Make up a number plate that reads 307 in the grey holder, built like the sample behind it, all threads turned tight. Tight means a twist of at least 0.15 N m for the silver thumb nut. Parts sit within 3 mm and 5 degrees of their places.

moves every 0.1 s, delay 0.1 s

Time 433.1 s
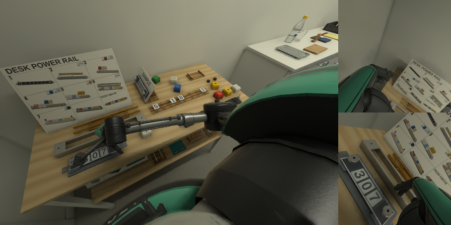C551 R442624305500600500421500561096t515488623i524605625m506601625r490540566l478539559e543587314 L380515258542557571591475466096t515512623i521394624m504394625r487393622l472396602e407523143 E466549

Rt500504501i500499500m500498500
R500500500500497500500t500512502i500493501m500490500
R500500500500493500500t500517502i500488501m500489500
R500500500500489500500t500514501i500487501m500488500
R501500500500485500500t500510500i500489500m500488500
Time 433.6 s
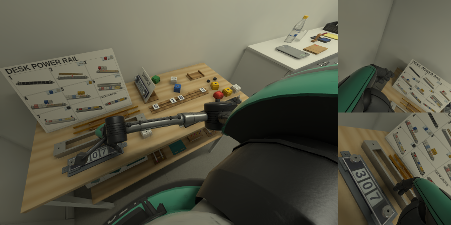C551 R442624305500600500417500556079t515501625i524595626m506595626r490540566l478539559e545586315 L380515258542557571591475466096t515512623i521394624m504394625r487393622l472396602e407523144 E466549

R501500500500483500500t500510500i500490500m500488500
R500500500500483500500t500512500i500490500m500488500
R500500501500486500500t500511500i500489500m500488500
R500500501500490500500t500509500i500489500m500488500
R500500500500494500500t500507500i500493500m500495500
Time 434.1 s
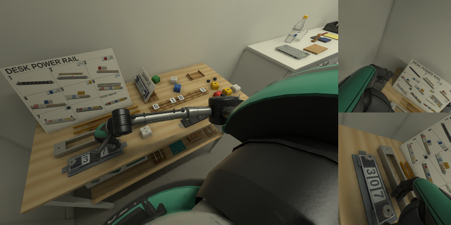C551 R442624305500600500405500533045t515517625i524578626m506576626r490540566l478539559e548582318 L380515258542557571591475466096t515512623i521394624m504394625r487393622l472396602e407523143 E466549

Rt500503500i500494500m500496500
Rt500501499i500497499
Rt501505499i500495499m500496499r500500499l501500499
Rt500501500i500499500m500499500r500501500l501500500
R500501500m500501500r500500501
R500505500r500500501l500500501
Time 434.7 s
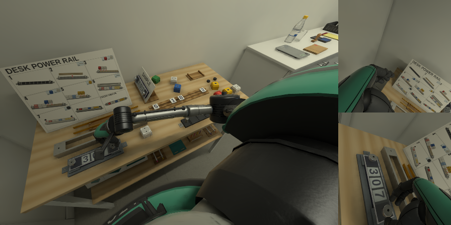C551 R442624305500600500404500529030t515524624i524570625m506569625r490540566l479539559e548582319 L380515258542557571591475466096t515512623i521394624m504394625r487393622l472396602e407523143 E466549

R500509499
R500509499
R501508499
R500505500
R500504500
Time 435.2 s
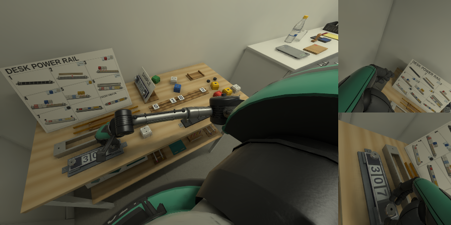C551 R442628305500600500404500529033t515523625i524570626m506571625r490540567l479539560e549583318 L380515258542557571591475466096t515512623i521394624m504394625r487393622l472396602e407523143 E466549

R500502500
hold
hold
R501500499500500502500t500505500i500496500m500496500
R502498499501500504500t500506500i500495500m500495500
